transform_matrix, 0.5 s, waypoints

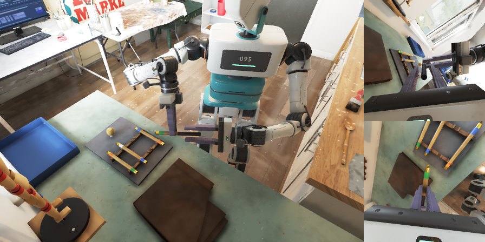R 467 -267 1003, 39 11 -91, -92 5 -39, 13. L 470 -207 1005, 0 -99 -11, -40 -10 91, 40. Base. Camera 971 -147 1612, -68 -11 -73, -15 99 -1
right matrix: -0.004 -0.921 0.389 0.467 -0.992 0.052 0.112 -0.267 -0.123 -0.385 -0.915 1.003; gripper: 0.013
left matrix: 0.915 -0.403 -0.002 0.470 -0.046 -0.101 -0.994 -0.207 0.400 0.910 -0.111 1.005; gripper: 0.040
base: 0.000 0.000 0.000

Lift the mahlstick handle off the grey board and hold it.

right matrix: -0.003 -0.921 0.389 0.467 -0.992 0.052 0.114 -0.260 -0.125 -0.386 -0.914 1.004; gripper: 0.008
left matrix: 0.915 -0.403 0.000 0.470 -0.046 -0.103 -0.994 -0.214 0.400 0.909 -0.113 1.003
